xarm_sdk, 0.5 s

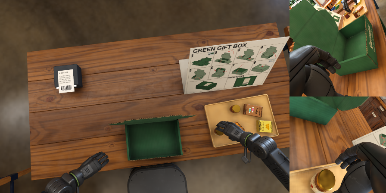R 462 -326 862, 0 0 -100, 71 71 0, 60, tips 13 3 105, 18 75 106, 3 76 105, -10 76 102, -23 76 91. L 389 251 942, 9 -15 -98, -49 85 -18, 52, tips 12 -7 105, 18 -72 105, 4 -72 105, -11 -72 102, -23 -74 92. Base. Camera 518 44 1851, 16 -1 -99, -10 -100 0
right.set_servo_cartesian([462.0, -326.3, 862.4, -179.9, -0.3, 135.0])
right.set_gripper_position(634)
right.move_thumb(12.5, 2.7, 104.8)
right.move_index(17.9, 75.4, 105.6)
right.move_middle(2.9, 75.5, 105.5)
right.move_ring(-10.4, 76.3, 101.9)
right.move_little(-22.9, 76.4, 91.2)
left.set_servo_cartesian([388.6, 250.9, 942.3, -169.8, 0.0, -149.9])
left.set_gripper_position(549)
left.move_thumb(12.3, -7.1, 104.6)
left.move_index(17.6, -71.6, 105.4)
left.move_middle(3.5, -71.9, 105.5)
left.move_ring(-10.9, -72.1, 102.5)
left.move_little(-23.4, -73.7, 92.1)
base.move(0.0, 0.0, 0.0)

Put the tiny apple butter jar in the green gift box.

right.set_servo_cartesian([468.3, -320.9, 810.7, -180.0, 0.1, 134.9])
right.set_gripper_position(636)
right.move_thumb(12.6, 2.6, 104.8)
right.move_index(17.9, 75.6, 105.6)
right.move_middle(2.9, 75.7, 105.5)
right.move_ring(-10.3, 76.4, 101.9)
right.move_little(-23.1, 77.3, 91.2)
left.set_servo_cartesian([387.9, 250.7, 942.6, -169.7, 0.1, -149.9])
left.set_gripper_position(552)
left.move_thumb(12.4, -6.8, 104.5)
left.move_index(17.6, -71.8, 105.4)
left.move_middle(3.6, -72.1, 105.5)
left.move_ring(-10.9, -72.3, 102.5)
left.move_little(-23.2, -72.9, 92.1)
